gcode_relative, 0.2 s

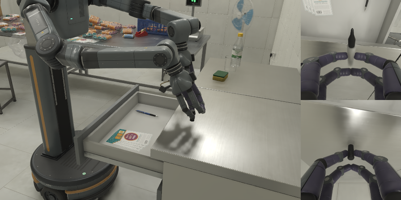R 866 -298 198, 51 8 -85, -14 99 0, 11, tips 22 -15 175, 22 16 175, -22 7 172, -22 -7 172. L 780 -123 213, 23 -2 -97, -7 100 -3, 12, tips 22 15 156, 22 -16 156, -22 -8 152, -22 8 152. Camera 1003 -1184 670, -32 84 -44, 93 36 3

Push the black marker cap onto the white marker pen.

T1 G91 G1 X-5.8 Y1.1 Z26.9 A0.0 B-0.3 C0.5 S0.0
T1 M100 (thumb) 0.0 -1.1 0.6
T1 M100 (index) 0.0 1.9 1.0
T1 M100 (middle) 0.0 1.1 0.5
T1 M100 (ring) 0.0 -1.1 0.5
T2 G91 G1 X-15.4 Y-3.1 Z-7.0 A-3.0 B5.4 C3.9 S0.0
